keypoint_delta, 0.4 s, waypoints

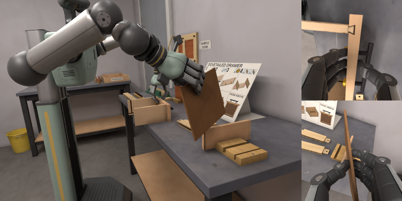R 130 99 595, 72 59 36, 58 -25 -77, 0, tips 0 -10 144, 23 7 146, 0 6 146, -23 6 147. L 30 256 1118, -7 100 -2, 96 7 26, 12, tips 0 16 144, 23 -14 146, 0 -14 146, -23 -13 146. Base. Camera 1141, -2 22 97, 100 7 0

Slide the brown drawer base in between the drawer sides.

R373543543510468523512460529t500524487i500489495m500486493r500487494 L500502500488498498512500504t500477488i500513495m500512495r500513495 B500500500
